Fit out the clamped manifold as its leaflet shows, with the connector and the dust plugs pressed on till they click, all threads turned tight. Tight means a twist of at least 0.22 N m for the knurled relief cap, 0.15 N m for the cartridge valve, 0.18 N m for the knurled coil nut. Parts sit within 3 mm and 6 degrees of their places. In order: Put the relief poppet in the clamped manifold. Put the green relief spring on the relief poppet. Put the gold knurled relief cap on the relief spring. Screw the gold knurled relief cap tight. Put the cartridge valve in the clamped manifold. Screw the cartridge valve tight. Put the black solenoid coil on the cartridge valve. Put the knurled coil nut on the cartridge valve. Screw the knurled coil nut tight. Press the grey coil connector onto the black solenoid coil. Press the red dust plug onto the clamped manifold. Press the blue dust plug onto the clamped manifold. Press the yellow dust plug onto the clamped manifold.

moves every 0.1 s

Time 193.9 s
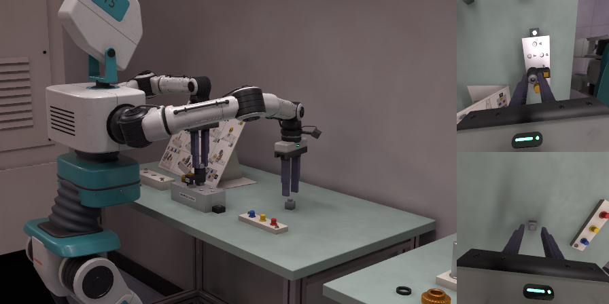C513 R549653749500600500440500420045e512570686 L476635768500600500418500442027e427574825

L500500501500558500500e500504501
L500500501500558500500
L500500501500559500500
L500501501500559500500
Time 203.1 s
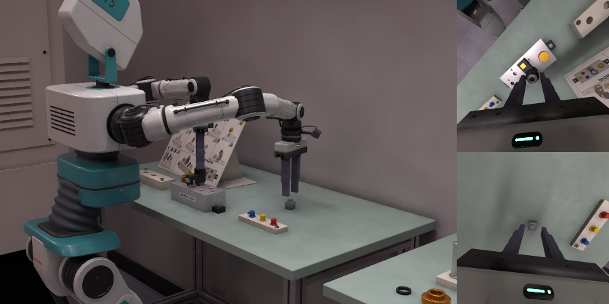C513 R549653749500600500441500419045e512570686 L476635769500600500491500600039e428579825

R499512500500496500500 L496473507
R499516500 L487480522
R500518501501499500500 L478494537e473493532
R500520501 L474503546500499501500e464490537
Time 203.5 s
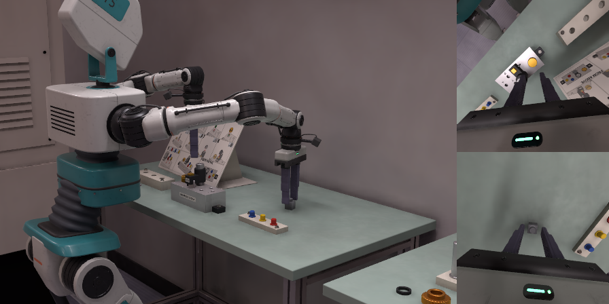C513 R549660749500600500444500417045e513573686 L469628781501600500491500600039e421575833

R500518500500500500500 L474506547e462496535
R500511499 L474507546
R501503500500500500460 L473507546
R500500500500500500460 L473506546
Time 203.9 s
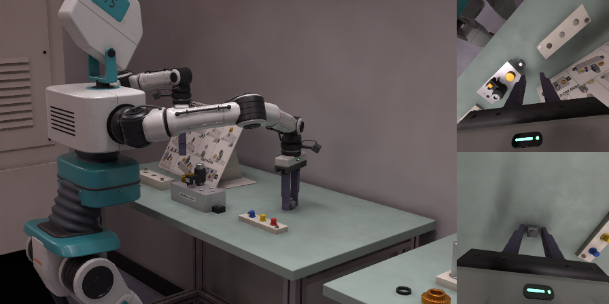C513 R549664749500600500444500417045e513575687 L458631801500600500490500600039e404576848

R500500500500500500460 L473506546
R500500500 L473507547e455507520
L474507545e456505516
R500500500500500500471 L479505537500499500500e465504510
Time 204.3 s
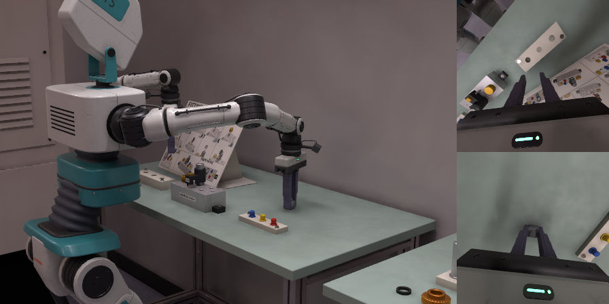C513 R549664749500600500444500417025e513575687 L447634821500600500490500600039e385579857

R500500500 L485504527
L492502514
L497500505501500501500
hold
